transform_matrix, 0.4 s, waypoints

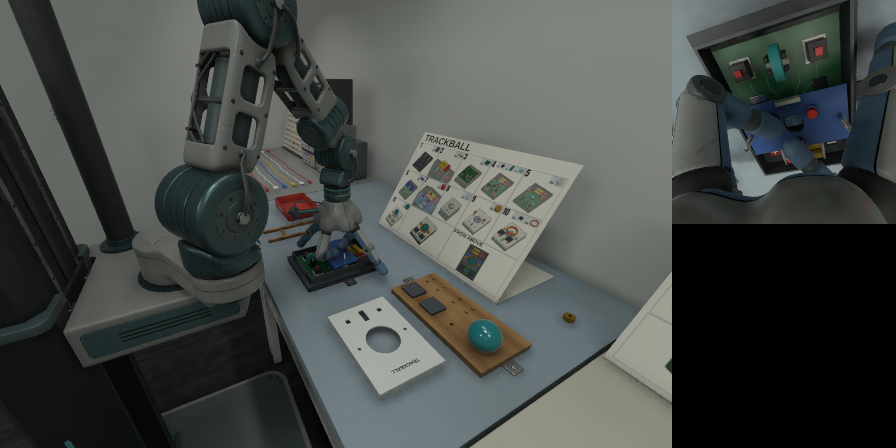R 385 -11 820, 0 -1 -100, 86 52 -1, 9, tips 0 -16 123, 117 0 144, 0 12 117, -117 0 144. Base. Camera 122 -572 1224, 37 81 -45, 90 -43 -2
matrix: -0.516 0.856 -0.005 0.385 0.856 0.516 -0.010 -0.011 -0.006 -0.009 -1.000 0.820; gripper: 0.009; thumb: 0.000 -0.016 0.123; index: 0.117 0.000 0.144; middle: 0.000 0.012 0.117; ring: -0.117 0.000 0.144
base: 0.000 0.000 0.000

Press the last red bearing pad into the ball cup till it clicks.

matrix: -0.518 0.856 0.000 0.389 0.856 0.518 -0.004 -0.009 -0.003 -0.002 -1.000 0.810; gripper: 0.030; thumb: 0.000 -0.025 0.130; index: 0.124 0.000 0.138; middle: 0.000 0.024 0.129; ring: -0.124 0.000 0.138
